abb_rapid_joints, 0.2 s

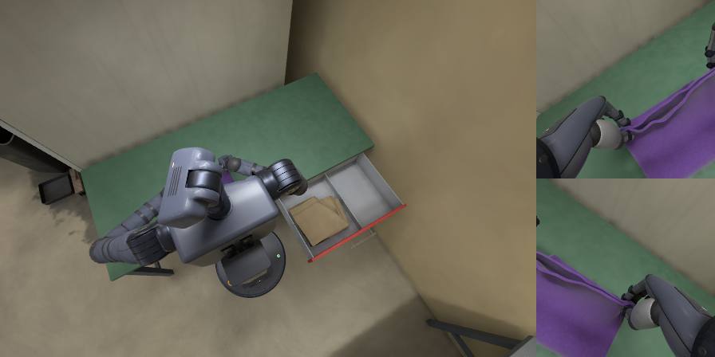R joints 4 24 -41 107 2 -64 47, 429 -92 935, -5 13 -99, 100 6 -5, 0, tips 13 48 121, 22 58 126, 3 58 126, -13 50 122, -28 52 109. L joints 30 47 -75 109 10 -52 78, 428 138 939, -6 -18 -98, -100 8 4, 0, tips 15 -37 126, 22 -53 126, 9 -52 126, -13 -47 122, -27 -49 109. Torso joints 933. Base. Camera -177 -26 2183, 33 -19 -92, -47 -88 1
T_ROB_R: MoveAbsJ [4.0,23.9,-40.6,107.2,2.2,-63.8,46.6], vmax, fine, tool0;
T_ROB_R: g_MoveTo 0.0;
T_ROB_R: Set_thumb [13.0,47.5,120.9];
T_ROB_R: Set_index [22.0,57.7,126.2];
T_ROB_R: Set_middle [3.0,58.3,126.0];
T_ROB_R: Set_ring [-12.7,49.8,121.8];
T_ROB_R: Set_little [-27.6,52.0,109.3];
T_ROB_L: MoveAbsJ [29.6,47.2,-75.1,109.4,10.2,-51.8,77.6], vmax, fine, tool0;
T_ROB_L: g_MoveTo 0.3;
T_ROB_L: Set_thumb [15.4,-37.5,125.8];
T_ROB_L: Set_index [22.0,-53.1,126.5];
T_ROB_L: Set_middle [8.7,-52.3,126.1];
T_ROB_L: Set_ring [-12.7,-46.7,121.7];
T_ROB_L: Set_little [-27.2,-49.2,109.5];
Set_torso [933.2];
Set_base [0.0,0.0,0.0];

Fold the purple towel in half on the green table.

T_ROB_R: MoveAbsJ [5.8,23.2,-40.6,104.3,4.3,-63.7,45.5], vmax, fine, tool0;
T_ROB_R: Set_thumb [21.1,79.4,100.8];
T_ROB_R: Set_index [19.0,32.5,113.8];
T_ROB_R: Set_middle [4.7,43.4,118.7];
T_ROB_R: Set_ring [-12.7,49.8,121.9];
T_ROB_R: Set_little [-27.5,52.0,109.4];
T_ROB_L: MoveAbsJ [31.4,46.1,-75.9,106.2,13.9,-50.3,76.0], vmax, fine, tool0;
T_ROB_L: g_MoveTo 0.0;
T_ROB_L: Set_thumb [22.3,-86.1,97.2];
T_ROB_L: Set_index [18.1,-25.0,112.1];
T_ROB_L: Set_middle [4.7,-38.5,118.4];
T_ROB_L: Set_ring [-12.7,-47.4,121.6];
T_ROB_L: Set_little [-27.5,-49.8,109.5];
Set_base [-0.1,0.0,0.0];
